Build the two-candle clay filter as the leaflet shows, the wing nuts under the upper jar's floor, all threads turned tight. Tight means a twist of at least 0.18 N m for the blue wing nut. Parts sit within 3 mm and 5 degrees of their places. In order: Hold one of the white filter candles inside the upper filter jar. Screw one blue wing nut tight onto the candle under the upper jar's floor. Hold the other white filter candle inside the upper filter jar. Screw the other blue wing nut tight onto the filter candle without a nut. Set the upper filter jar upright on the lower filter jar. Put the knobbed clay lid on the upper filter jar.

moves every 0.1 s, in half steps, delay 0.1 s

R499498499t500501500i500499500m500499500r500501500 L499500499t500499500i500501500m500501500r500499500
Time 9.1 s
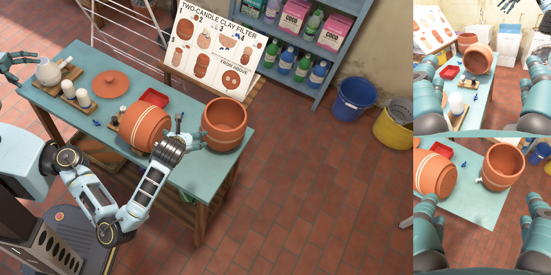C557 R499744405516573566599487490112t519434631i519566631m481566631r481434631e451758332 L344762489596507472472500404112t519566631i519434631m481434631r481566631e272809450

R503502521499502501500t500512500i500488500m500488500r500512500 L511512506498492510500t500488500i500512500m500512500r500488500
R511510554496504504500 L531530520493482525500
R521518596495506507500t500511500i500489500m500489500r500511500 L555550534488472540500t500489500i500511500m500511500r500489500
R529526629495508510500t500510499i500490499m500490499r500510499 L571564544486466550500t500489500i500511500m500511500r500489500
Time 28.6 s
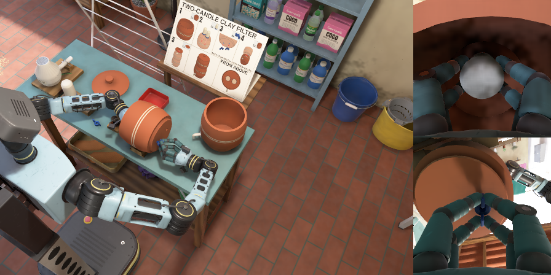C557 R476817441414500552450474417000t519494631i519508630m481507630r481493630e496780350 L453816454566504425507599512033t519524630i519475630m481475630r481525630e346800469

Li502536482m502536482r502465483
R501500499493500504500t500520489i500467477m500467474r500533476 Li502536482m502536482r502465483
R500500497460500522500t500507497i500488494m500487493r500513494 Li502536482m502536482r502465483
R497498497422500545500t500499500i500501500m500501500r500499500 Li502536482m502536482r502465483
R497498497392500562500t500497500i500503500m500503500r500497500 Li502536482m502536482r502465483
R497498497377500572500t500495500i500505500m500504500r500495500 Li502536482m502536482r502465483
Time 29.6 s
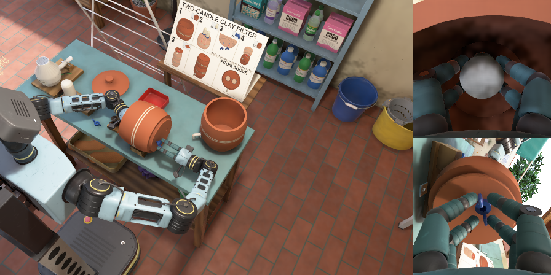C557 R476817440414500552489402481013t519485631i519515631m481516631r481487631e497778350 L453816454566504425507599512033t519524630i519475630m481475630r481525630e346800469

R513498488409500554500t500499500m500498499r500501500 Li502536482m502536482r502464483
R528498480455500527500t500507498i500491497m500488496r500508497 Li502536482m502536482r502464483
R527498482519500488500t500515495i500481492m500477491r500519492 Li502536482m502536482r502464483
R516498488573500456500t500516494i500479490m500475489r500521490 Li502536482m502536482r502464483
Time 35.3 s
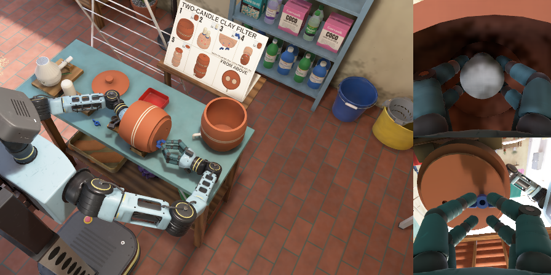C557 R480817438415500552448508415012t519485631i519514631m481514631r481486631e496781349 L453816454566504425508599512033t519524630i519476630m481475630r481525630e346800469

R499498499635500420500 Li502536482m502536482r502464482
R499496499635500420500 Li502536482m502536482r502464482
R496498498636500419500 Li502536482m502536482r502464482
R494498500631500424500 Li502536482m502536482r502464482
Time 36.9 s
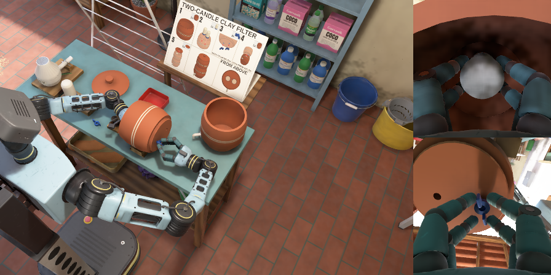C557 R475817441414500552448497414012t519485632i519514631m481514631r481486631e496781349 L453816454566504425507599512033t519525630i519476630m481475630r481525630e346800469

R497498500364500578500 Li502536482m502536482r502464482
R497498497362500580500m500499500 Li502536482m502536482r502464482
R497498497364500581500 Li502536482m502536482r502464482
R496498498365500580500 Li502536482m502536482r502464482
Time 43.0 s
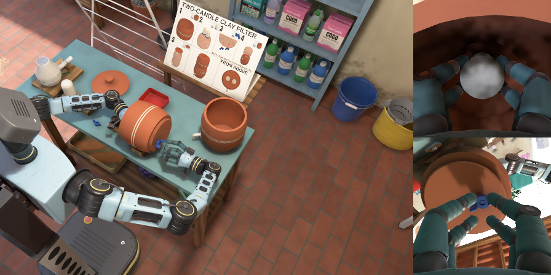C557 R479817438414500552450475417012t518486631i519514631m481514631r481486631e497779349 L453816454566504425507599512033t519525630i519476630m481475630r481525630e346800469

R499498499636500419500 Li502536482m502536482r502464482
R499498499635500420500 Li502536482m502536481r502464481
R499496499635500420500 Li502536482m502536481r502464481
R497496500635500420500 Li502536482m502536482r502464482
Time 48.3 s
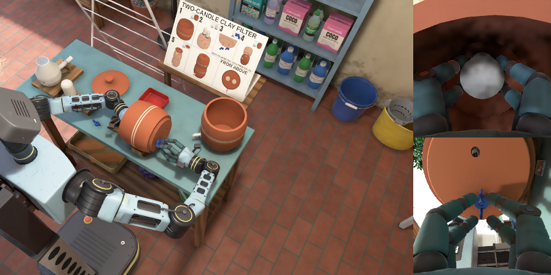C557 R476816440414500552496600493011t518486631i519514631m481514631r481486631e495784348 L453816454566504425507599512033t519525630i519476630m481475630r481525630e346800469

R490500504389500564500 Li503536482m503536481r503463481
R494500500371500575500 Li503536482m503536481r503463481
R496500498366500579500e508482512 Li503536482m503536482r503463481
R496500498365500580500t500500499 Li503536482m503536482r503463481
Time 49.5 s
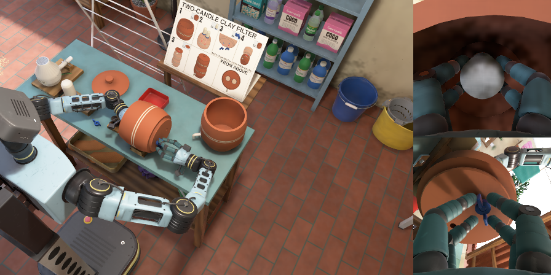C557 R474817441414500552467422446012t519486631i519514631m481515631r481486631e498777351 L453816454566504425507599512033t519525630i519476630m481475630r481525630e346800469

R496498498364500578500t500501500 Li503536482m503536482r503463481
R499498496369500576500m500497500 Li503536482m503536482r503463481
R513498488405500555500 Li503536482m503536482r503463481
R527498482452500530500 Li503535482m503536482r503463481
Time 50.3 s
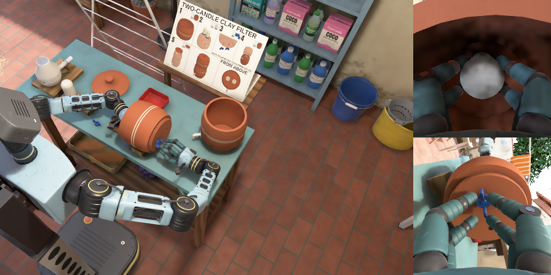C557 R479817439415500552503400505011t519487631i519514631m481513632r481486631e498775351 L453816454566504425507599512033t519525630i519476630m481475630r481525630e346800469

R497498500634500421500m500501500 Li503536482m503536482r503463481
R497498500635500420500 Li503536482m503536482r503463481
R497498500636498419500m500501500 Li503535482m503536482r503463481
R499498499636500419500 Li503535482m503536482r503463481
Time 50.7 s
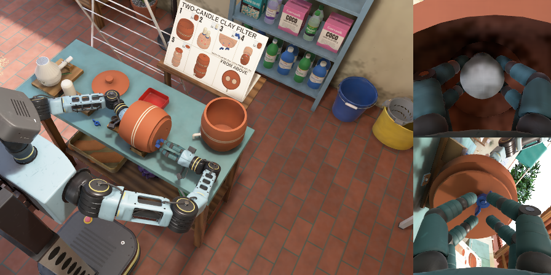C557 R479817439415500552463429440012t519486631i519514631m481514631r481486631e497777350 L453816454566504425507599512033t519525630i519476630m481475630r481525630e346800469

R497498500636500419500 Li503535482m503536482r503463481
R497498500635500420500 Li503536482m503536482r503463481
R497498500635500420500e497514503 Li503536482m503536482r503463481
R497496500635500420500 Li503536482m503536482r503463481
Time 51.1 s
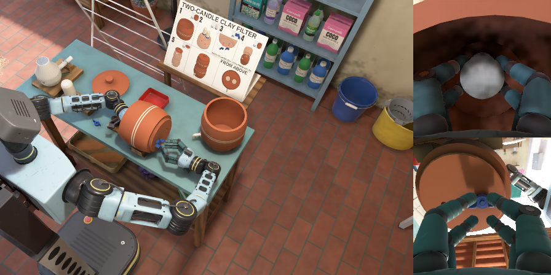C557 R479817439415500552448508415012t519486631i519514631m481514631r481486631e496780349 L453816454566504425507599512033t519525630i519476630m481475630r481525630e346800469

R499496499636500419500 Li503536482m503536482r503463481
R499496499636500419500 Li503535482m503536482r503463481
R499498499636500419500 Li503535482m503536482r503463481
R494498500629498425500 Li503535482m503536482r503463481
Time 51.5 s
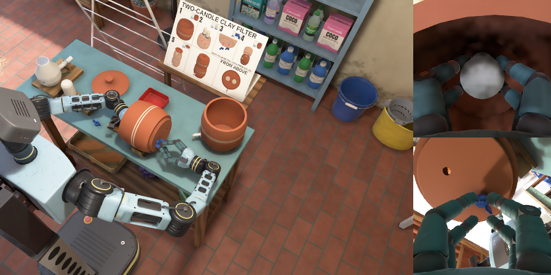C557 R479816439415500552470581450012t519486631i519514631m481514631r481486631e496782348 L453816454566504425507599512033t519525630i519476630m481475630r481525630e346800469

R481498509595500445500 Li503536482m503536481r503463480
R466498516554500468500e498508507 Li503536482m503536481r503463480
R468498515 Li503536482m503536481r503463480
R478498509 Li503536482m503536481r503463480
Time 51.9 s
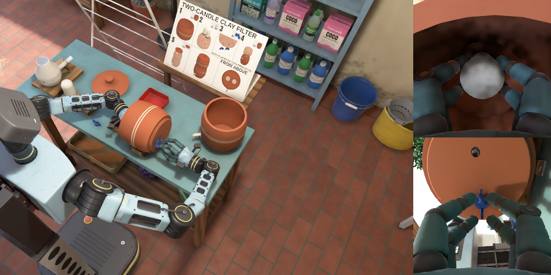C557 R476816440414500552497600495012t519486631i519514631m481514631r481486631e495783348 L453816454566504425507599512033t519525630i519476630m481475630r481525630e346800469

Li503536482m503536481r503463480
Li503536482m503536481r503463480
Li503536482m503536481r503463480
R497498500 Li503536482m503536481r503463480
R497498500493500504500 Li503536482m503536481r503463480
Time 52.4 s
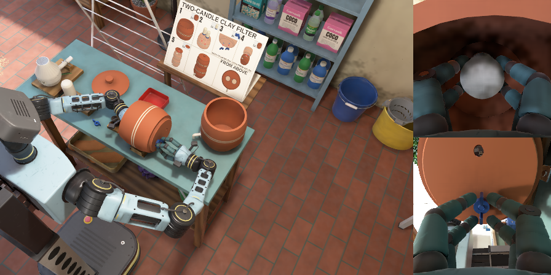C557 R475816441415500552498600497012t519486631i519514631m481514631r481486631e495783348 L453816454566504425507599512033t519525630i519476630m481475630r481525630e346800469

R497498500460500525500 Li503536482m503536481r503463480
R497500500419500548500 Li503536482m503536481r503463480
R497500500387500566500 Li503536482m503536481r503463480
R497500500374500575500 Li503536482m503536481r503463480
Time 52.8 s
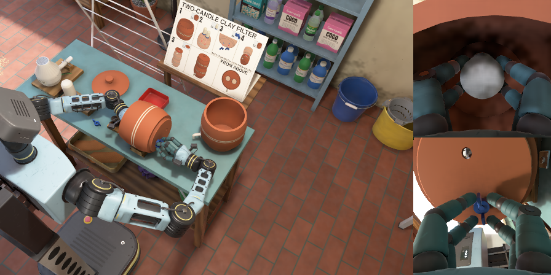C557 R474816441414500552479591465013t519485631i519514631m481514631r481486631e495783349 L453816454566504425507599512033t519525630i519476630m481475630r481525630e346800469

R497500500366500579500t500501500 Li503536482m503536481r503463480
R497500500365500580500e508482512 Li503536482m503536481r503463480
R497500500364500578500 Li503536482m503536481r503463480
R496500498364500578500t500502500 Li503536482m503536481r503463480
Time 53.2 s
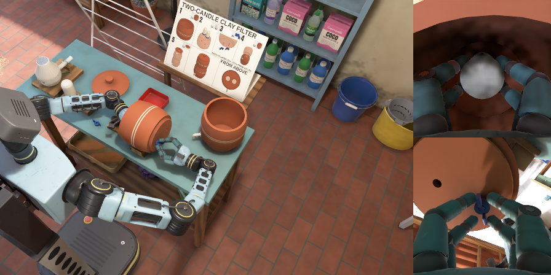C557 R474817441414500552450529418012t519485631i519514631m481515631r481486631e496780350 L453816454566504425507599512033t519525630i519476630m481476630r481525630e345800469

R496500498364500578500m500499500 Li503536482m503536481r503463480
R497498497364500578500 Li503536482m503536481r503463480
R496498498365500580500t499501499 Li503536482m503536481r503463480
R496498498365500580500m500498500 Li503536482m503536481r503463480
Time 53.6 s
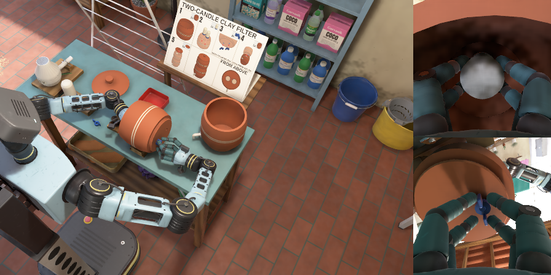C557 R474817441414500552456446428011t519486631i519514631m481515631r481486631e497778351 L453816454566504425507599512033t519525630i519476630m481476630r481525630e346800469

R496498498364500581500 Li503536482m503536481r503463480
R496498498362500580500e505482512 Li503536482m503536481r503463480
R496498498362500580500m500497499 Li503536482m503536481r503463480
R500498497371500575500t501501500 Li503536482m503536481r503463480
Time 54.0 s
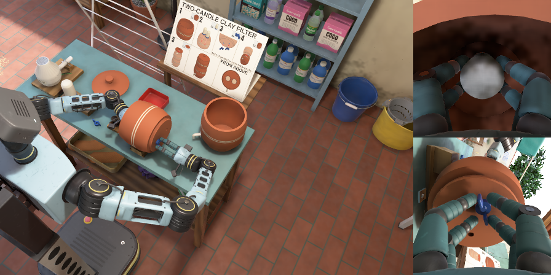C557 R474817441415500552493401489011t518486631i519514631m481515632r481486631e498775352 L453816454566504425507599512033t519525630i519476630m481476630r481525630e346800469

R513498488406500554500 Li503536482m503536481r503463480
R527498482453500528500t501500500m500496499 Li503536482m503536481r503463480
R527498482518500490500 Li503536482m503536481r503463480
R516500488573500456500 Li503536482m503536481r503463480
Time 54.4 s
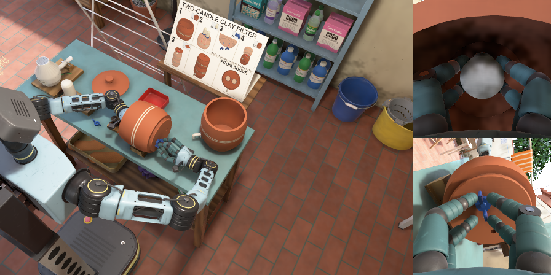C557 R477816439414500552514404523011t519487631i519514631m481513631r481486631e498774352 L453816454566504425507599512033t519525630i519476630m481475630r481525630e346800469

R506500495610500434500m500499499 Li503536482m503536481r503463480
R501498499628500424500m500501500e499512501 Li503536482m503536481r503463480
R499498499634500421500m500502500 Li503536482m503536481r503463480
R497498500635498420500 Li503536482m503536481r503463480
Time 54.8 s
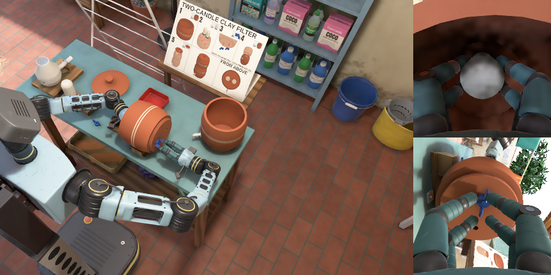C557 R478817439415500552477410462011t519486631i519514631m481513631r481486631e498776351 L453816454566504425507599512033t519525630i519476630m481475630r481525630e346800469

R497498500635498420500 Li503536482m503536481r503463480
R497498500635500420500 Li503536482m503536481r503463480
R497498500638500420500 Li503536482m503536481r503463480
R497498500638500420500 Li503536482m503536481r503463480
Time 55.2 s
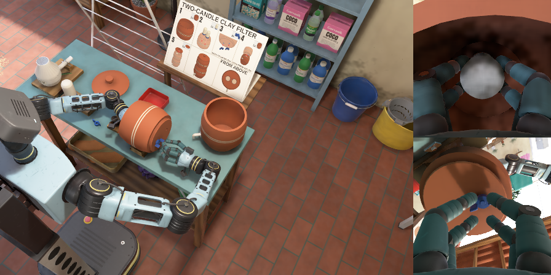C557 R478817439414500552450475417011t519486631i519514631m481514631r481486631e497778350 L453816454566504425507599512033t519525630i519476630m481475630r481525630e346800469

R497498500636500419500e496512498 Li503536482m503536481r503463480
R497498500635500420500 Li503536482m503536481r503463480
R497496500635500420500 Li503536482m503536481r503463480
R499496499635500420500 Li503536482m503536481r503463480
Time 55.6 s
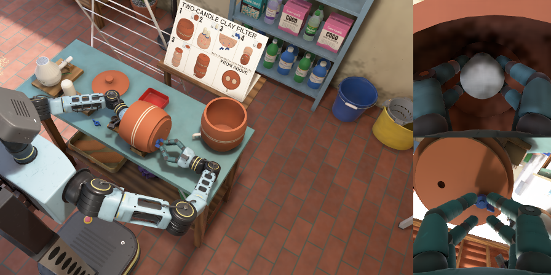C557 R478816439414500552458558430011t519486631i519514631m481514631r481486631e496780349 L453816454566504425507599512033t519525630i519476630m481475630r481525630e346800469

R497498497635500420500 Li503536482m503536481r503463480
R494498500631500424500e495510497 Li503536482m503536481r503463480
R481498509595500445500 Li503536482m503536481r503463480
R468498518550500472500 Li503536482m503536481r503463480
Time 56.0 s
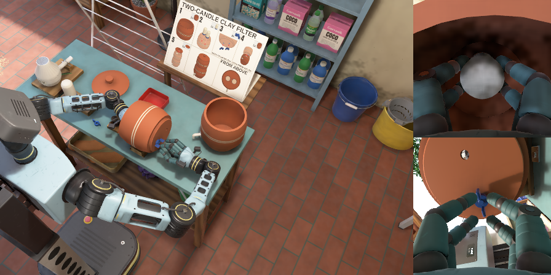C557 R478816439414500552492599487011t519486631i519514631m481514631r481486631e495782348 L453816454566504425507599512033t519525630i519476630m481475630r481525630e346800469

R469498517484500509500 Li503536482m503536481r503463480
R478500509430500541500 Li503536482m503536481r503463480
R489498502393500563500 Li503536482m503536481r503463480
R494500500377500572500 Li503536482m503536481r503463480
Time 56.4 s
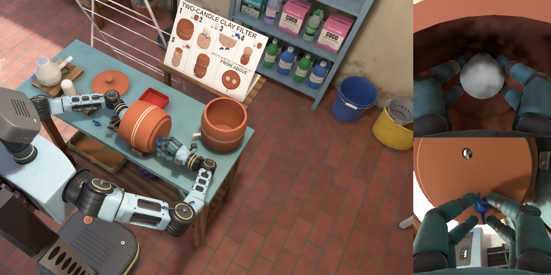C557 R474816441414500552479592466012t519486631i519514631m481514631r481486631e496782349 L453816454566504425507599512033t519525630i519476630m481476630r481525630e346800469

R496500501371500575500 Li503536482m503536481r503463480
R496500501369500576500 Li503536482m503536481r503463480
R497500500369500576500 Li503536482m503536481r503463480
R496500498369500576500t499500500e506482510 Li503536482m503536481r503463480
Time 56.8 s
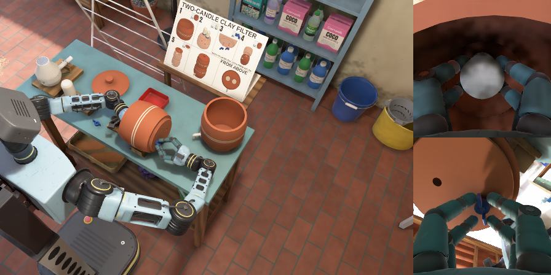C557 R474817442414500552451533419012t519486631i519514631m481514631r481486631e496780350 L453816454566504425507599512033t519525630i519476630m481476630r481525630e346800469

R496498498369500576500 Li503536482m503536482r503463480
R496498498369500576500 Li503536482m503536482r503463480
R496498498368500577500m500499500 Li503536482m503536481r503463480
R496500498375500573500 Li503536482m503536481r503463480
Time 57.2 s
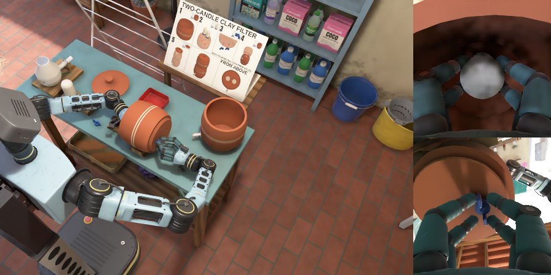C557 R474817441415500552454453425012t518485631i519514631m481515631r481486631e497778351 L453816454566504425507599512033t519525630i519476630m481476630r481525630e346800469

R496500498408500553500t501501501 Li503536482m503536481r503463480
R497498500447500531500m500498500 Li503536482m503536482r503463480
Li503536482m503536482r503463480
Li503536482m503536481r503463480
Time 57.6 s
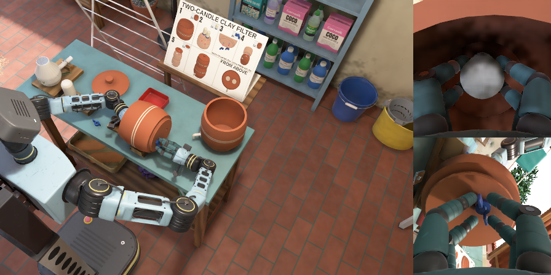C557 R474817441415500552470419450012t519486632i519514631m481515632r481486631e498777351 L453816454566504425507599512033t519525630i519476630m481476630r481525630e346800469

Li503536482m503536481r503463480
Rt500501499m500497499 Li503536482m503536481r503463480
R496498498496500501500t500503499i500495500m500498499r500504500 Li503536482m503536482r503463480
R496498498469500517500t500502499 Li503536482m503536482r503463480
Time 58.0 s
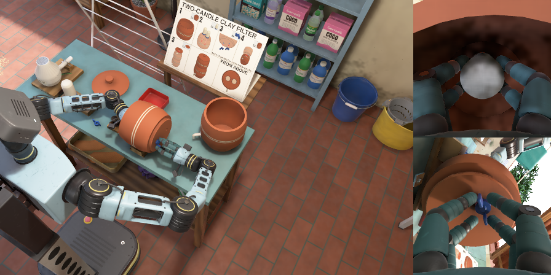C557 R474817441415500552471418451010t519487631i519513631m481515631r481487631e498777351 L453816454566504425507599512033t519525630i519476630m481476630r481525630e346800469

R496498498440500535500i500495500m500499500r500504500 Li503536482m503536481r503463480
R496498498408500556500i500495500r500505500 Li503536482m503536481r503463480
R496498498386500567500i500495500e506484516 Li503536482m503536481r503463480
R496498498383500570500i500495500r500505500 Li503536482m503536482r503463480
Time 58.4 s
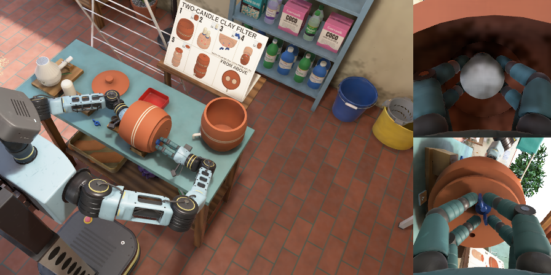C557 R474817441415500552494401490004t519487631i519507631m481515632r481492631e498775352 L453816454566504425507599512033t519525630i519476630m481476630r481525630e346800469

R497498500390500563500t500505498i500493497m500491497r500507497 Li503536482m503536482r503463480
R497498500405500555500t500517491i500477485m500473486r500523486 Li503536482m503536481r503463480
R497498500419500548500t500527484i500464471m500460473r500534473 Li503535482m503536482r503463480
R497498497428500543500t500529481i500461466m500458468r500536468 Li503535482m503536482r503463480
